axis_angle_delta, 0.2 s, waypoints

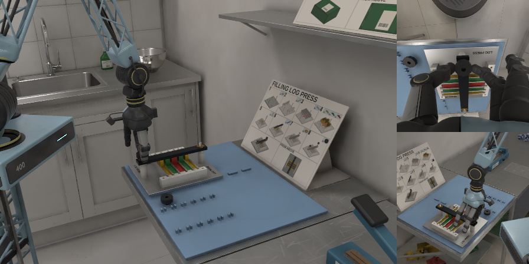R 380 284 917, -1 5 -100, -56 83 4, 34, tips 0 -28 175, 30 101 174, 0 29 178, -30 98 175. Camera 896 -881 1489, -24 90 -37, 97 24 -4

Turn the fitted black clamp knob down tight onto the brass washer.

position: -0.1 0.0 0.0; rotation: 0.01 0.00 -1.00 25.9; gripper: 1.9; thumb: 0.0 1.5 -0.5; index: 0.0 -0.3 0.1; middle: 0.0 -2.5 -0.9; ring: 0.0 -0.3 0.1
